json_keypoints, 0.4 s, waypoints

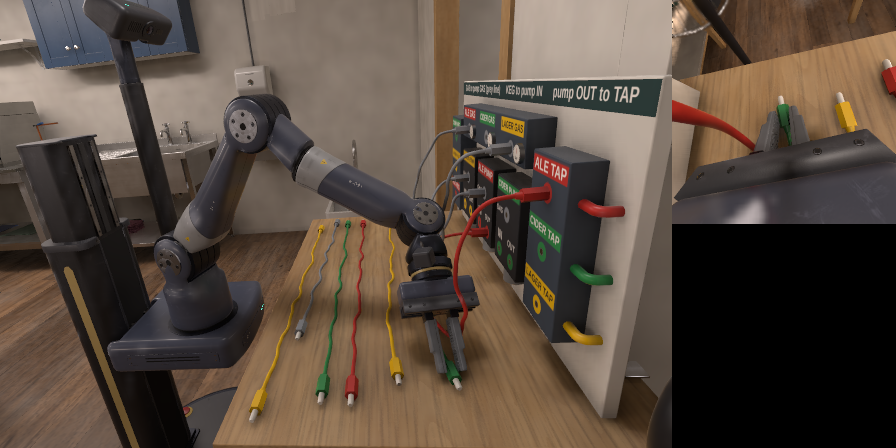R 584 -313 18, 8 -70 -71, -99 -11 0, 17. Base. Camera 490 -758 404, -10 94 -34, 99 7 -10
{"arm": {"points": [574.4, -228.8, 103.2, 602.7, -310.9, 18.3, 565.6, -315.1, 18.2]}, "base": [0.0, 0.0, 0.000]}

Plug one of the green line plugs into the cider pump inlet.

{"arm": {"points": [571.9, -227.6, 117.3, 591.8, -310.6, 32.4, 571.7, -312.9, 32.3]}, "base": [0.4, -0.1, 0.001]}
